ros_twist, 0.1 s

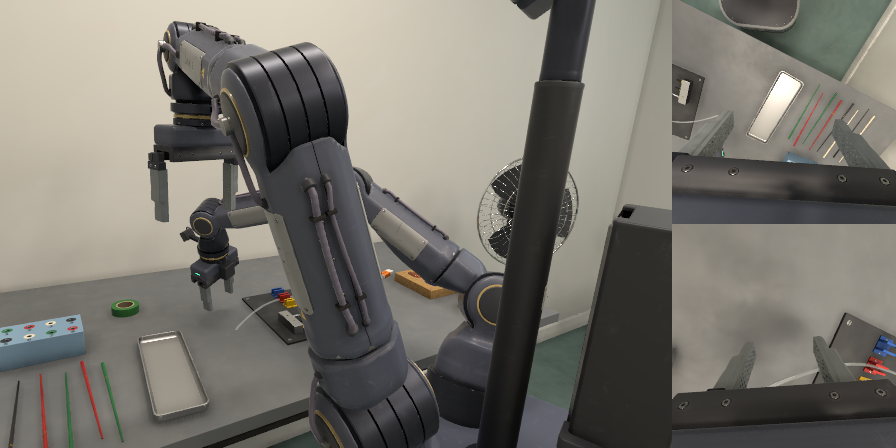R 662 -70 856, 18 -25 -95, 13 -95 27, 64. L 411 173 1154, 0 0 -100, 0 100 0, 110. Base. Camera -145 586 1309, 57 -79 -25, -80 -60 6

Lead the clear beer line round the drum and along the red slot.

right_twist: {linear: {x: -0.035, y: 0.048, z: 0.203}, angular: {x: 0.06, y: 0.02, z: -0.08}}
right_gripper: {position: 0.064}
left_twist: {linear: {x: 0.000, y: 0.000, z: 0.000}, angular: {x: 0.00, y: 0.00, z: 0.00}}
left_gripper: {position: 0.110}
cmd_vel: {linear: {x: 0.000, y: 0.000}, angular: {z: 0.00}}
